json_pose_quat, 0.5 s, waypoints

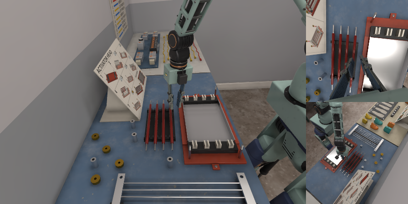R 417 -199 87, 7 -5 -100, -93 -35 -5, 24. Base. Camera 451 459 564, 8 -82 -57, -100 -4 -8
{"arm": {"position": [0.417, -0.199, 0.087], "rotation": [0.000, -0.821, 0.569, -0.045], "gripper": 0.024}, "base": [0.000, 0.000, 0.000]}

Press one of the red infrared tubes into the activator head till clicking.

{"arm": {"position": [0.435, -0.166, 0.081], "rotation": [0.000, -0.715, 0.699, -0.004], "gripper": 0.020}}
